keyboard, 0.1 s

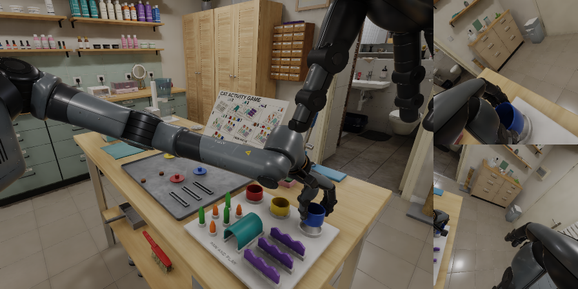R 133 55 202, 0 100 -1, 99 0 12, 96, tips 17 -13 122, 29 106 123, 6 107 125, -18 107 121. L 243 385 480, 0 100 0, -93 -1 -36, 45, tips 17 -17 123, 26 -78 125, 6 -79 125, -14 -42 57. Camera 1319, -1 38 93, 100 1 0

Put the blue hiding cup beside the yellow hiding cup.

L> x15
